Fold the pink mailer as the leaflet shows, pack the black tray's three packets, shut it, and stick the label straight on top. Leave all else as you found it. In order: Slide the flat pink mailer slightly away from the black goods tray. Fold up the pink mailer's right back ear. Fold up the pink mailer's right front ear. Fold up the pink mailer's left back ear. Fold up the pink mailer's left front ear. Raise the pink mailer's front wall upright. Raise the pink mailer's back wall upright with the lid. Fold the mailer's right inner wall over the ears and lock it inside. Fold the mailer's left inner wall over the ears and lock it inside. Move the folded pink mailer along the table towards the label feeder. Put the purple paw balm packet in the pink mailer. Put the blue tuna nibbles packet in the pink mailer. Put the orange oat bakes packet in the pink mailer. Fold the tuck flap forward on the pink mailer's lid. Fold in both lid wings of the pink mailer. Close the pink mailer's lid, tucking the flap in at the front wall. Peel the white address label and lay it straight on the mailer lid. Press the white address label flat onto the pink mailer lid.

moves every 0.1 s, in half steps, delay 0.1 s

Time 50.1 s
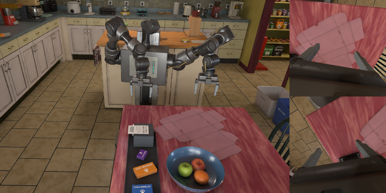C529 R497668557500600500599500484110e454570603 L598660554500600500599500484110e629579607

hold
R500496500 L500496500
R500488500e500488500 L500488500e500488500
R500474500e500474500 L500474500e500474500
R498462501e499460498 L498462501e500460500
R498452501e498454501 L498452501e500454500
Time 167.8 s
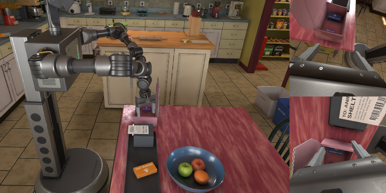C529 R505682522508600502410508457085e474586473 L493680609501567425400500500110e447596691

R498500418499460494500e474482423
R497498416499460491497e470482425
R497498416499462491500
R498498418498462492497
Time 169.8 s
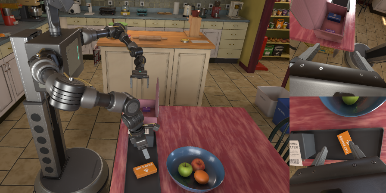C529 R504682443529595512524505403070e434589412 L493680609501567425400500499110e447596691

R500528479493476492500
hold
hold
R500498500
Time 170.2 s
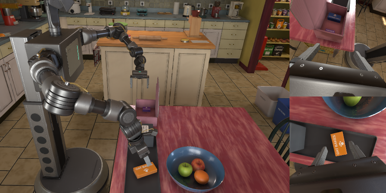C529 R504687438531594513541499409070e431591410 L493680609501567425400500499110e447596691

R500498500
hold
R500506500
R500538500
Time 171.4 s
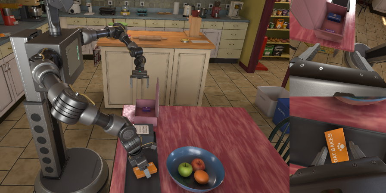C529 R504705437531594514541500409070e435601413 L493680609501567425400500499110e447596691

R498500501500500500497
hold
hold
R500500500500500500497
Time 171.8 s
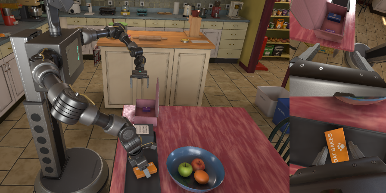C529 R504705437532594514541500409067e435601413 L493680609501567425400500499110e447596691

hold
R499500498500500500497
hold
R500500500500500500497
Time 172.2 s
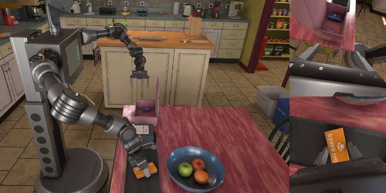C529 R504705437532594514541500409061e435602413 L493680609501567425400500499110e447596691

hold
R500500500500500500497
hold
R500500500500500500497
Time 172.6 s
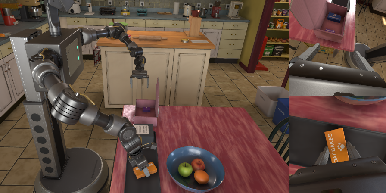C529 R504705437531594514541500409055e435602413 L493680609501567425400500499110e447596691

hold
R500500500500500500497
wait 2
R500492500
R500454500
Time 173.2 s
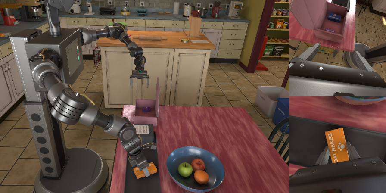C529 R504705437531594514541500409052e435602413 L493680609501567425400500499110e447596691

R500410500
R500380500500502500500
R499380510500504500500
R501414546500508500500e502456503
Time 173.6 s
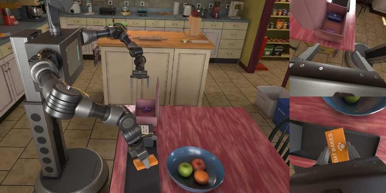C529 R504685438532594514540500408052e430592410 L493679609501567425400500499110e447596691

R504458586499510503500e531468521
R506486614499512503500
R505496620500512500500
R503498621500510500500
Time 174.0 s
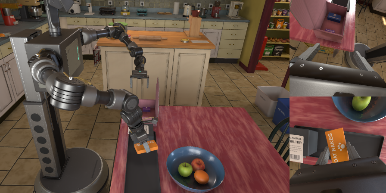C529 R505680454532594511533500406052e435588413 L493680609500567425400500499110e447596691

R501500620500510500500
R503500621500510500500
R503500621500510500500e575494577
R505498620501510502500e573488585
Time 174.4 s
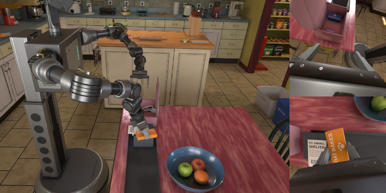C529 R505680477533594509527500404052e448588424 L493679609501567425400500499110e447596691

R503500621501512502500
R501500620500512500500
R503498621502510499500
R502498619502510499500
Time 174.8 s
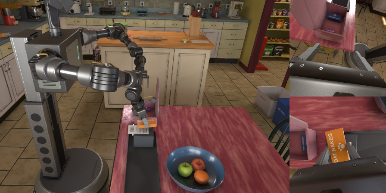C529 R505680501533594506519500402052e462587442 L493680609501567425400500499110e447596691

R503500621500512500500e552496620
R502498619500512500500
R503498621500510500500
R502500619500510500500
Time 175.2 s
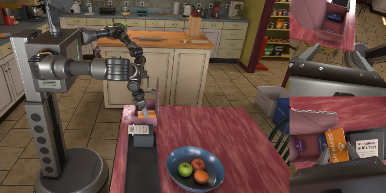C529 R506680524534594504512500401052e472587465 L493680609501567425400500499110e447596691

R504500618499510498500
R502498619500512500500
R503502616500510500500
R501528597500510500500
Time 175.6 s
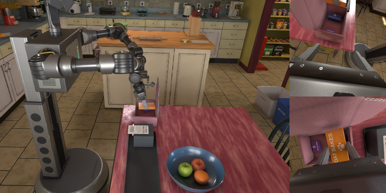C529 R506680547534594501504500400052e475589489 L493680609501567425400500499110e447596691

R500554572501510497500
R502548536
hold
R502502499500500500500
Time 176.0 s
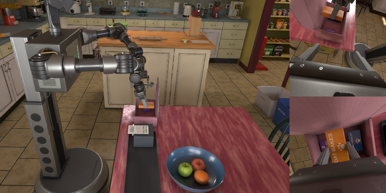C529 R506688560534594500499500400052e475596506 L493680610501567425400500499110e447596691

hold
hold
hold
R499534498e499518505
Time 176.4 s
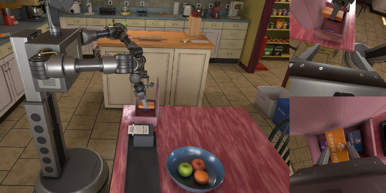C529 R506688560534594499499500400052e474596507 L493680609501567425400500499110e447596691

R499568498e497540511
R499584498
R500572500
R500550500
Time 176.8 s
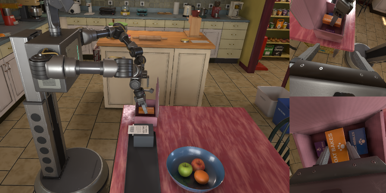C529 R506700560534594499499500400052e474602508 L493680609501567425400500499110e447596691

R498530501502500499507
R499514498
R499506498500500500500
hold
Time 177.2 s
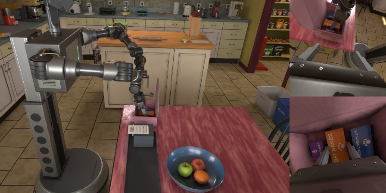C529 R506706560534594500499500400059e473608509 L493680609501567425400500499110e447596691

R498492501 L500500500500500500460
R498454501 L498500497
R499412498503500501500 L498500492
R501400486509506504500 L496500489
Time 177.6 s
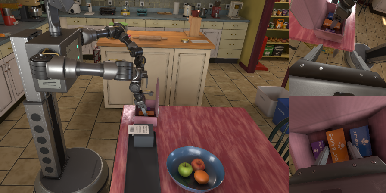C529 R506700560534594500499500400059e474606509 L493680609500567425400500499085e447596691

R499420470517512509500 L496500489
R498446457525518511500 L497502488
R500462452530518512500 L498502489
R498470448534520515500 L498502489
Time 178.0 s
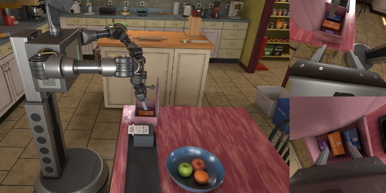C529 R506686554530595509490512401059e476596496 L493680607501567425400500499070e448596690

R499472447534520515500 L497500490500502500500
R499472450534522515500 L496500489
R499470450534522515500 L497500490
R499470450532520516500e470508397 L497500490
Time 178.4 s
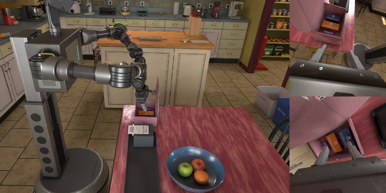C529 R506680544523594527474532409059e474597472 L492680605500567425400500500070e449597689

R499470447531520514500e464508398 L497500490
R500468449533520513500e459510401 L497500490
R498470448534522515500 L497504490
R500466449534522515500 L498498489
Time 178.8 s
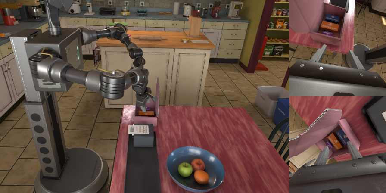C529 R506674534519588544459548422059e468599452 L491681603500567425400500500070e450597689

R500468449534520515500 L498500489
R501468451532520516500 L497500490
R502470455532518516497 L497502490
R505472469531516521500 L497502490
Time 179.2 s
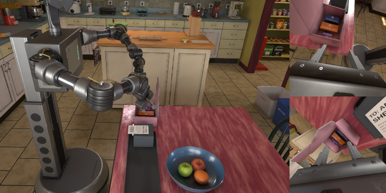C529 R506668524517578560443558441059e458602436 L491680601500567425400500500070e450597688

R507478480530512524497 L497502490
R511478491530510527500 L497500490
R511482496529508530497 L497502490
R510482497527508531500 L497502490
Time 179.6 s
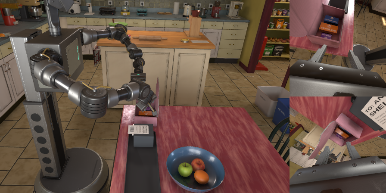C529 R508663521511567573429557458051e452606429 L491681599500567425400500500070e451598687

R510482497527508531497 L497500490
R510480497529508530500 L497500490
R512478497529508530497 L497500490
R511480496529508530500 L498502489
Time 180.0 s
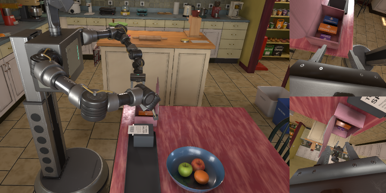C529 R510659520502554584416547472045e452610430 L490681597500567425400500500070e451598687

R511480496529508530497 L498500489
R511480496529508530500 L497500490
R511480496528508528500 L497500490
R513478495528508528500 L497500490
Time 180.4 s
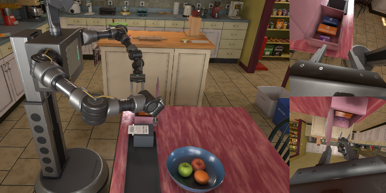C529 R512655519498537593407533485042e452615431 L490681595500567425400500500070e452599686

R513478495529508530500 L497500490
R515478494529508530500 L497500490
R515480494529508530497 L497502490
R515478494529508530500 L497502490
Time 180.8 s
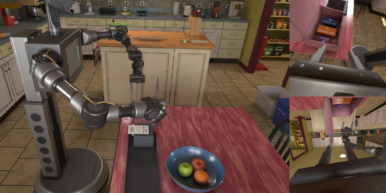C529 R515651518498518598401516495042e451621433 L489681593500567425400500500070e453599685

R518482499526508529500 L497502490
R536494518520506523500 L497500490
R551510540515504514500 L497500490
R543512538508502507500 L499502494500502500500
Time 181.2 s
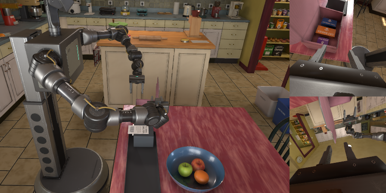C529 R520649519500502600400498500039e452628437 L488681591500567425400500500070e454599684

hold
hold
hold
hold
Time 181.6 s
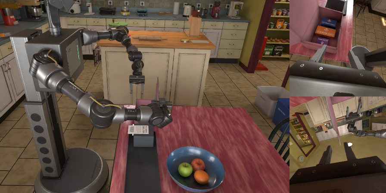C529 R524650523501500600400496501039e456629444 L488682591499567425400500501070e454600684

hold
hold
R502500503 L501500502
R501500502
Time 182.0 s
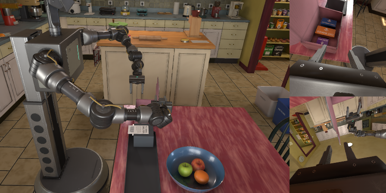C529 R524650523501500600400496501039e456629444 L488682591499567425400500501070e454600684

hold
L499500503
hold
hold
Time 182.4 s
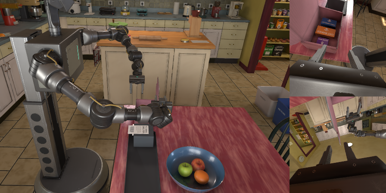C529 R524650523501500600400496501039e456629444 L489682591499567425400500501070e454600684

R499498531500500500485 L500528468501500502460
R500500560 L500554440501500502460
R502500566 L498558434500500500460
R503502549 L502542452500498500473
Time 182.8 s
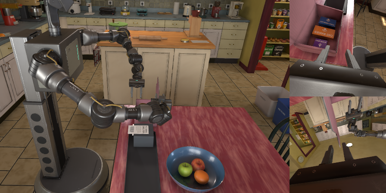C529 R524650530501500600400496501024e457630446 L488689584498567426400499501044e458603679

R499500538 L499530463
R497498534 L495528468
R500498521 L498518480
R501500509
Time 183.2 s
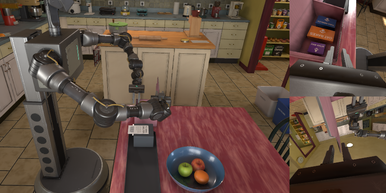C529 R524650538501500600400496501024e458633450 L488695577499567426400499501024e462610673

L502500499
R497498499500500500476 L500498500499500498476
R499498498
L500500500
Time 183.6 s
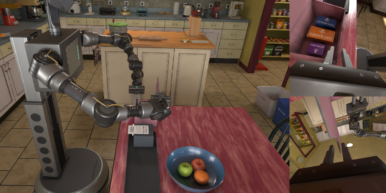C529 R524650538501500600400496501024e459633451 L489695576499567426400500501020e462611672

hold
hold
hold
R498500501500500496500
R496500500500500484500
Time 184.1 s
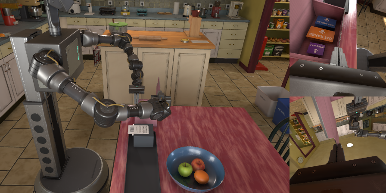C529 R524650538501500600400496501002e459633451 L489695576499567425400500501002e462611672

R491500501498500469500
R491502501500500461500
R490502499498500457500
R490502499498500457500
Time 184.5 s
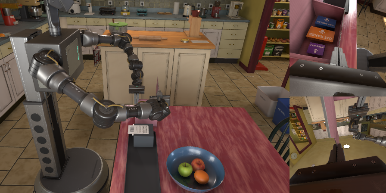C529 R523650538501500600401513501002e458633449 L489695576500567425400500501002e462611672

R490504499498500457500
R491504501498500457500
R493506500500500456500
R493506500499502454500
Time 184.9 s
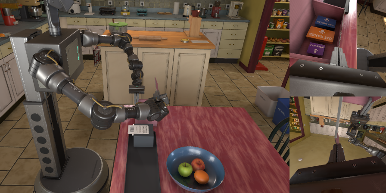C529 R521651538500500600408539500002e456633447 L489695576500567425400500500002e462611672

R492508498500502456500
R492508498498502457500e494494485
R493508500498500457500e496490489
R495510499498500457500
